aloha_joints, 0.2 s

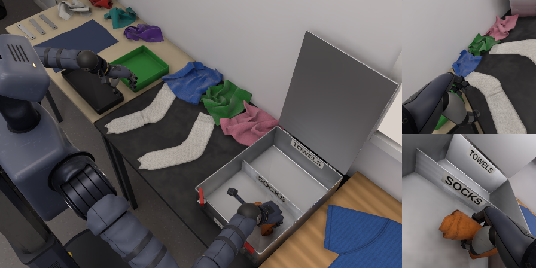R joints 7 61 -23 91 43 -43 28, 513 -458 826, 0 0 -100, 99 -12 0, 22, tips 14 26 125, 21 63 126, 4 63 125, -13 57 122, -27 58 109. L joints 35 70 -49 126 44 -62 45, 468 269 965, 0 0 -100, -98 19 0, 50, tips 15 -14 124, 21 -79 125, 4 -79 125, -12 -80 121, -28 -82 109. Torso joints 762. Base. Camera -26 -738 2062, 41 46 -79, 73 -68 -1
[0.610, 1.216, -0.852, 2.205, 0.771, -1.091, 0.788, 0.52, 0.015, -0.014, 0.124, 0.021, -0.079, 0.125, 0.004, -0.079, 0.125, -0.012, -0.080, 0.121, -0.028, -0.082, 0.109, 0.128, 1.059, -0.407, 1.590, 0.753, -0.753, 0.488, 0.22, 0.014, 0.026, 0.125, 0.021, 0.063, 0.126, 0.004, 0.063, 0.125, -0.013, 0.057, 0.122, -0.027, 0.058, 0.109, 0.762, 0.000, 0.000, 0.000]

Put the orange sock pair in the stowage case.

[0.611, 1.215, -0.852, 2.205, 0.772, -1.091, 0.787, 0.52, 0.015, -0.015, 0.124, 0.021, -0.080, 0.125, 0.004, -0.079, 0.125, -0.012, -0.079, 0.121, -0.028, -0.082, 0.109, 0.127, 1.059, -0.407, 1.590, 0.752, -0.754, 0.489, 0.21, 0.014, 0.027, 0.125, 0.021, 0.064, 0.127, 0.004, 0.065, 0.126, -0.013, 0.060, 0.122, -0.028, 0.061, 0.110, 0.762, 0.000, 0.000, 0.000]
